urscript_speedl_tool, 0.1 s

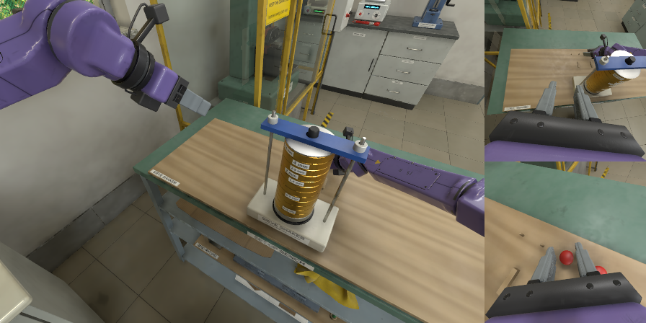R 303 549 575, -6 70 71, 100 0 8, 39. L -93 221 398, 50 71 50, 71 0 -71, 36. Base. Camera 1434, 0 69 72, 100 0 0

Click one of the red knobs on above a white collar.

speedl(in_tool([0.000, 0.000, 0.000, 0.03, 0.00, -0.03]), a=5) # right
rq_move(149) # right
speedl(in_tool([0.000, 0.000, 0.000, 0.00, 0.00, 0.00]), a=5) # left
rq_move(159) # left
set_base([0.000, 0.000, 0.00])
